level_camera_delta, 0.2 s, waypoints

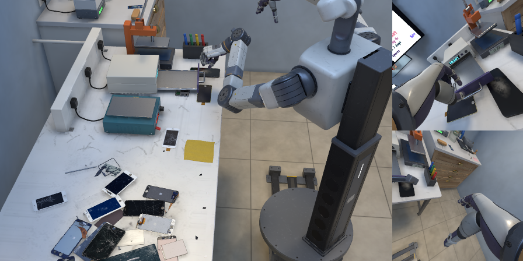R 328 1012 1917, 0 100 0, -62 0 78, 96, tips 15 -12 123, 21 106 124, 4 106 125, -13 107 122, -28 104 102. L 39 1189 1770, -29 96 2, 96 29 -2, 4, tips 15 -27 125, 21 -57 123, 5 -35 73, -9 -33 67, -19 -34 63. Base. Camera 1301, 0 67 74, 100 1 0

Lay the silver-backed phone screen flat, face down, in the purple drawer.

R500500500 L505461501499500489501t500500500i500499501m500500500r500500500l501500500 B500500500
